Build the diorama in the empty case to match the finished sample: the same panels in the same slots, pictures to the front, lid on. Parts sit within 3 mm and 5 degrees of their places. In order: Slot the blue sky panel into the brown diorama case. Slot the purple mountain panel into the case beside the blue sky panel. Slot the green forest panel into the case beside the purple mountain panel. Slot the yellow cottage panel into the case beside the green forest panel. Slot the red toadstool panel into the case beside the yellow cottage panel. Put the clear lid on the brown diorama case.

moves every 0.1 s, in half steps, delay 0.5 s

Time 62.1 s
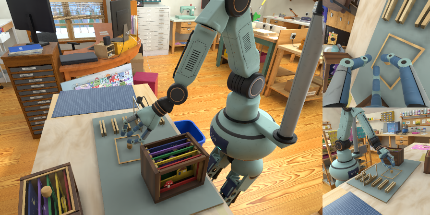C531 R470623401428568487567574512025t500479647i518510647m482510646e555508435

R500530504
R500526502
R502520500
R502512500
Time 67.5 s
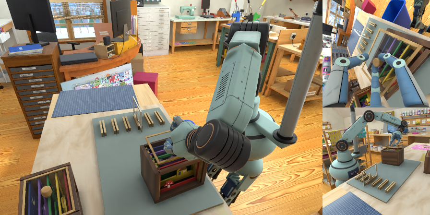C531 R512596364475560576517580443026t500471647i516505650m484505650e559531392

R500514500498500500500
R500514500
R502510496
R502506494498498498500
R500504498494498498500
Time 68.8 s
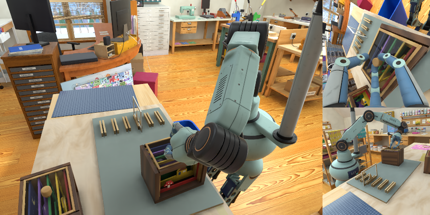C531 R512602364477567571520575436025t500471647i516504650m484504650e559530394

Ri490498496m511497496
Ri496500499m504499499
Rt500499500i501501500m499501500
Rt500496500i503502500m497502500
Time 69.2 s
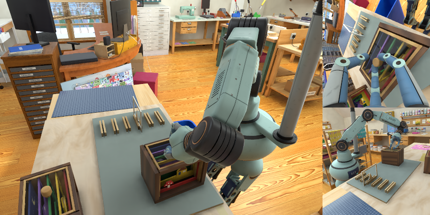C531 R512603364477569569521573435025t500471647i516504650m484505650e559529395

Rt500494500i504502499m496503499
Rt500485500i519514496m481514496
Rt500489500i515513497m485512497
Rt500497500i509509498m490509498
Rt500505499i502505499m497505499
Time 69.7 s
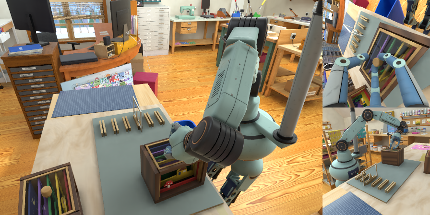C531 R512603364477569569521573435028t500471647i518505650m483505651e559529395

Rt500506500m499504500
Rt500504500i500504500m499504500
R500500498i500505501m499505500
R500494498
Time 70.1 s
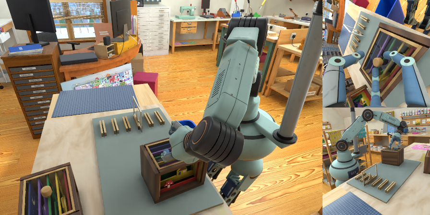C531 R512603364477569569520573435058t500458647i531515646m469515647e559529395

R500476496
R500456496
R500436498i500499500m501499501
R500426502i500498500m501498501
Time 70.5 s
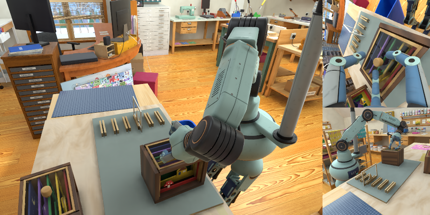C531 R512602364477569569520573435055t500464647i531516646m469516646e559529395

R500436504m501498500
R500456504
R500478502
R500494500500502500500
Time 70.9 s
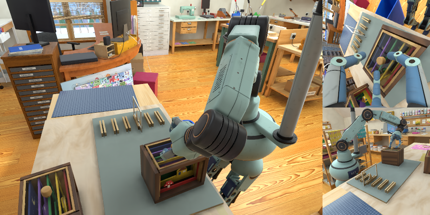C531 R512595363477569569521573434058t500464647i531520647m468520646e560526397

hold
hold
hold
hold
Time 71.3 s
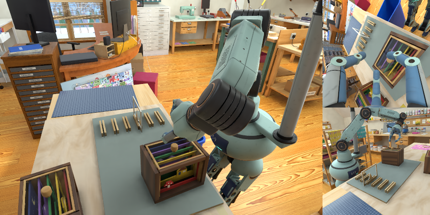C531 R512583364477569569521572434056t500464647i531518647m469518647e561524399

hold
hold
hold
hold
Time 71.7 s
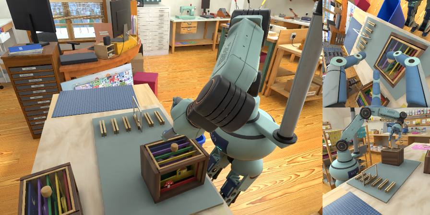C531 R512583364478569569520572434056t500464647i531518647m469518646e561524399

hold
hold
hold
hold
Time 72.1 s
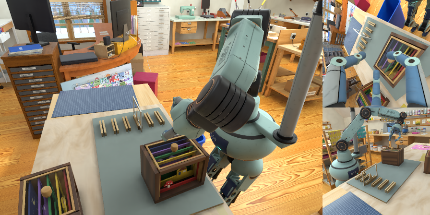C531 R512583364478569569520572434056t500464647i531518647m469518646e561524399

hold
hold
hold
hold
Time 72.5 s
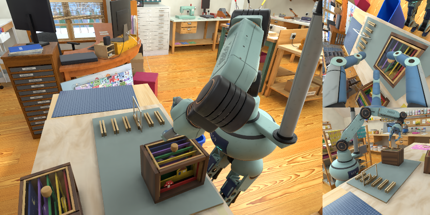C531 R512583364478569569520572434056t500464647i531518647m469518647e561524399

done
